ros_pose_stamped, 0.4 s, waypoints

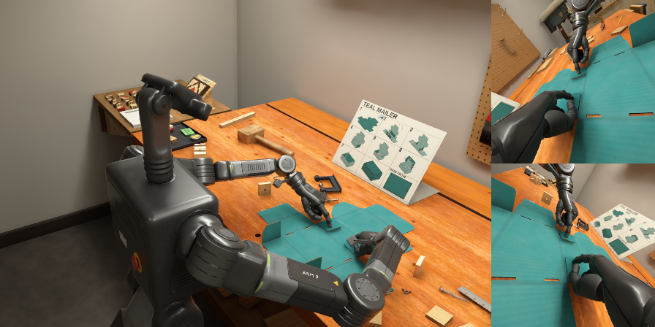R 589 -100 4, 2 20 -98, 52 83 18, 0, tips 32 78 95, 29 111 121, 6 40 64, -9 38 59, -22 37 55. L 595 137 4, 1 -20 -98, -47 87 -18, 0, tips 33 -78 94, 29 -111 120, 6 -40 64, -10 -38 58, -22 -38 54. Base. Camera -318 -867 934, 47 75 -46, 85 -53 0
right_pose: {position: {x: 0.5893, y: -0.1002, z: 0.0043}, orientation: {x: -0.270, y: -0.957, z: -0.100, w: 0.020}}
right_gripper: {position: 0.0000}
right_thumb: {thumb_x: 0.0323, thumb_y: 0.0782, thumb_z: 0.0948}
right_index: {index_x: 0.0290, index_y: 0.1109, index_z: 0.1211}
right_middle: {middle_x: 0.0056, middle_y: 0.0399, middle_z: 0.0641}
right_ring: {ring_x: -0.0094, ring_y: 0.0378, ring_z: 0.0586}
right_little: {little_x: -0.0220, little_y: 0.0374, little_z: 0.0550}
left_pose: {position: {x: 0.5950, y: 0.1369, z: 0.0042}, orientation: {x: 0.239, y: -0.966, z: 0.097, w: 0.021}}
left_gripper: {position: 0.0000}
left_thumb: {thumb_x: 0.0331, thumb_y: -0.0781, thumb_z: 0.0945}
left_index: {index_x: 0.0288, index_y: -0.1109, index_z: 0.1205}
left_middle: {middle_x: 0.0055, middle_y: -0.0400, middle_z: 0.0637}
left_ring: {ring_x: -0.0098, ring_y: -0.0380, ring_z: 0.0583}
left_little: {little_x: -0.0221, little_y: -0.0376, little_z: 0.0543}
base: {forward: 0.0000, left: 0.0000, turn_left: 0.000}

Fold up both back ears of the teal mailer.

right_pose: {position: {x: 0.5885, y: -0.1200, z: 0.0441}, orientation: {x: -0.270, y: -0.958, z: -0.096, w: 0.020}}
right_thumb: {thumb_x: 0.0322, thumb_y: 0.0781, thumb_z: 0.0948}
right_index: {index_x: 0.0284, index_y: 0.1104, index_z: 0.1213}
right_middle: {middle_x: 0.0055, middle_y: 0.0400, middle_z: 0.0645}
right_ring: {ring_x: -0.0094, ring_y: 0.0378, ring_z: 0.0585}
right_little: {little_x: -0.0217, little_y: 0.0367, little_z: 0.0556}
left_pose: {position: {x: 0.5935, y: 0.1593, z: 0.0519}, orientation: {x: 0.239, y: -0.966, z: 0.093, w: 0.021}}
left_thumb: {thumb_x: 0.0333, thumb_y: -0.0789, thumb_z: 0.0943}
left_index: {index_x: 0.0288, index_y: -0.1092, index_z: 0.1214}
left_middle: {middle_x: 0.0055, middle_y: -0.0401, middle_z: 0.0636}
left_ring: {ring_x: -0.0098, ring_y: -0.0373, ring_z: 0.0590}
left_little: {little_x: -0.0219, little_y: -0.0374, little_z: 0.0542}
base: {forward: 0.0000, left: 0.0002, turn_left: 0.000}
